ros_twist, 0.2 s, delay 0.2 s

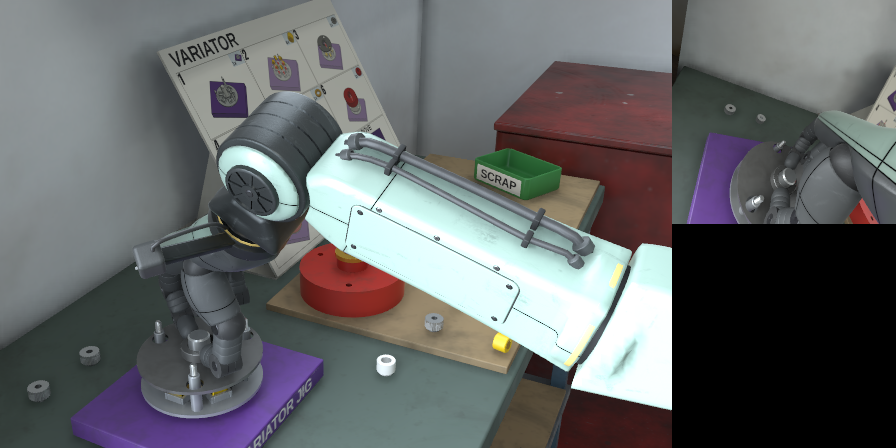R 634 -16 859, 2 -1 -100, 88 -48 2, 15, tips 23 33 129, 23 79 130, 9 54 75, -13 52 67. Camera 238 451 1278, 44 -79 -43, -88 -48 0

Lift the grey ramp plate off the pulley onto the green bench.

twist: {linear: {x: 0.002, y: 0.001, z: 0.007}, angular: {x: 0.00, y: 0.00, z: 0.00}}
gripper: {position: 0.000}
thumb: {thumb_x: -0.003, thumb_y: 0.000, thumb_z: 0.000}
index: {index_x: -0.004, index_y: 0.000, index_z: 0.000}
middle: {middle_x: 0.000, middle_y: 0.000, middle_z: 0.000}
ring: {ring_x: 0.000, ring_y: 0.000, ring_z: 0.006}
